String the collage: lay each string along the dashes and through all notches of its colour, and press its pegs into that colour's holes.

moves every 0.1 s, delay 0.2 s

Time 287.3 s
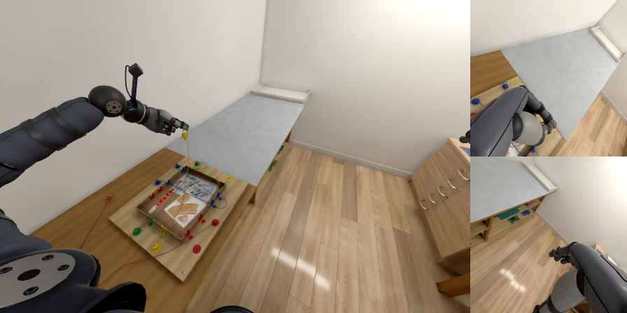C540 R606543299500600500533500594096t515488623i521606624m504606625r487607622l472604602e616504198 L456572373585550514539456419000t509454621i518457622m506455563r490457556l478458551e373558286 E520540

L537533518
L536533520500501500500
L537533520t507500501i500499501
L536534519501500501500t507498500i500501500
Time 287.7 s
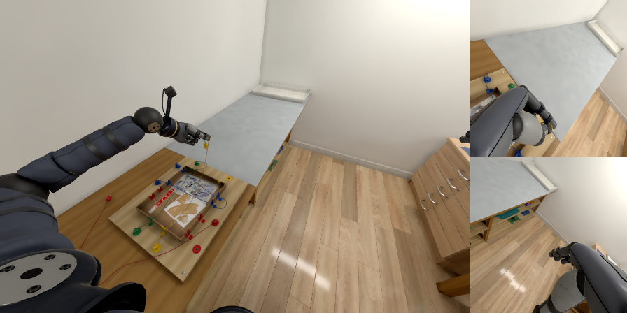C540 R606543299500600500533500594096t515488623i521606624m504606625r487607622l472604602e616504198 L473587380586550513538457418000t509454621i518457622m506455563r490457556l478458551e381571299 E520540

L534536518t507496499i500503499
L528541513500500502500t508494498i501505497
L519546508t508492498i501506497
L505548507500499503500t508491497i501507496
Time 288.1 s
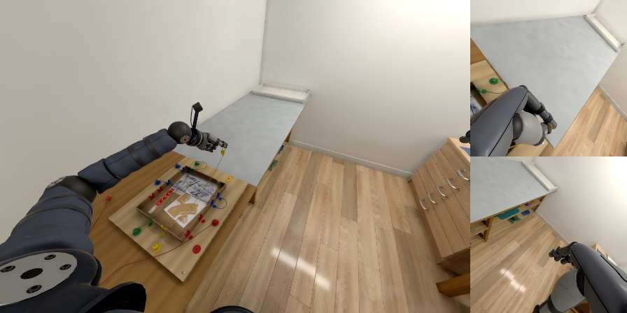C540 R606543299500600500533500594096t515488623i521606624m504606625r487607622l472604602e615504197 L489603388585551512537457418000t508453621i518458622m506455563r490457556l478458551e395584309 E520540

L491545510499497503500t508491497
L479536518499496502500t508494498i501505498e500505497
L470526527500495502500t506501501i499498501e499499500
L466519531500495501500t505502501i498497501
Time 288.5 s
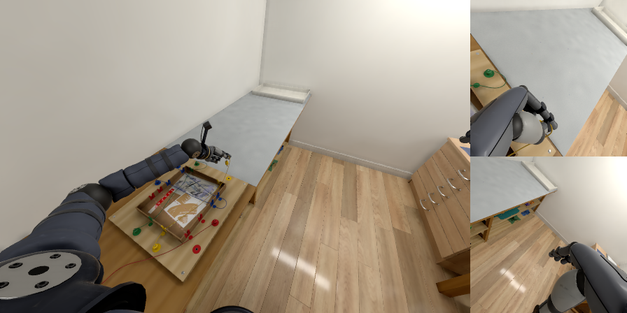C540 R606543299500600500533500594096t515488623i521606624m504606625r487607622l472604602e616504197 L489624392583554513541458419000t510451620i520460621m506455563r490457556l478458551e401592310 E520540

L465518531499495501500t504503501i497497501
L465517531499495501500t506502501
L469518531500496501500
L485525530502498501500t508500501i500499501
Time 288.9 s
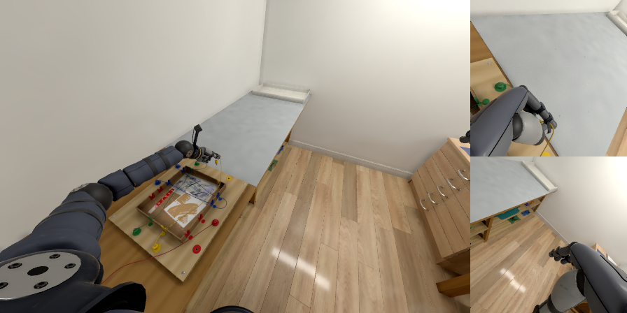C540 R606542299500600500533500594096t515488623i521606624m504606625r487607622l472604602e616504197 L474633406581556518547458422000t509453620i518458622m506455563r490457556l478458551e401592310 E520540

L504529524504501502500t508498500i500501500
L519524500506507505500t508496499i501503499
L525515476507512507500t508494499i501505498
L523508462508514507500t507496500i500503499
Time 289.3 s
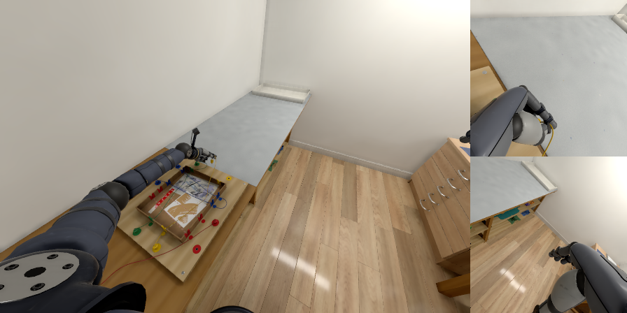C540 R606542299500600500533500594096t515488623i521606624m504606625r487607622l472604602e616504197 L470643417580557520548462421000t508453621i518458622m506455563r490457556l478458551e410595314 E520540

L520503459508514507500t506501501i499498501e481499488
L515501465507514509500t507496500i500503499e484496491
L511501474507514510500t507496500
L509502480507513511500t507494499i501505498
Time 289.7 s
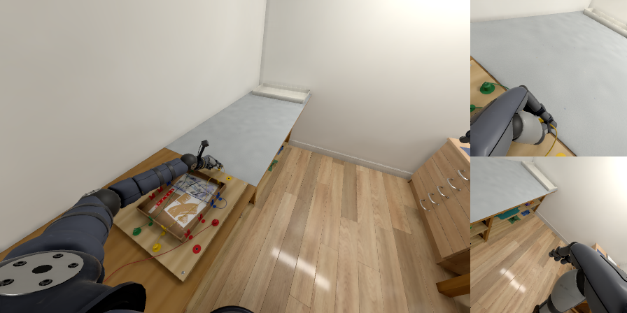C540 R606542299500600500533500594096t515488623i521606624m504606625r487607622l472604602e616505198 L480647401576564511533477409000t509453621i518458623m506455563r490457556l478458551e405597310 E520540

L509500482508512511500t507496500i500503499
L507499484509512510500
L506499486509511508500
L504500491506507504500
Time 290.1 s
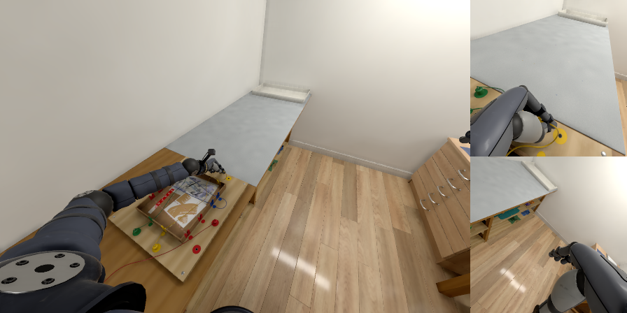C540 R606543299500600500533500594096t515488623i521606624m504606625r487607622l472604602e615504197 L483648392565575506518492402000t509453622i518457623m506455563r490457556l478458551e401596307 E520540

hold
hold
hold
hold
